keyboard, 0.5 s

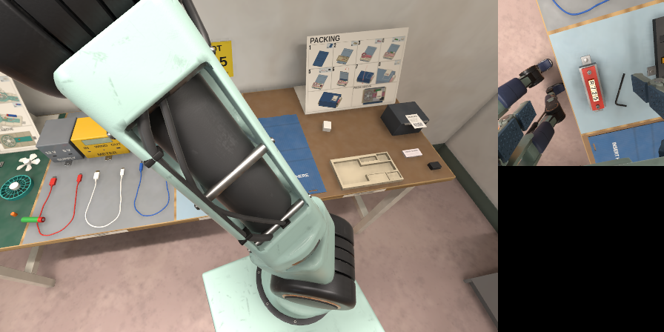R -149 592 361, 0 100 1, -17 -1 99, 138. Base. Camera 754, 0 83 56, 100 0 0

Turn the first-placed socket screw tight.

esc
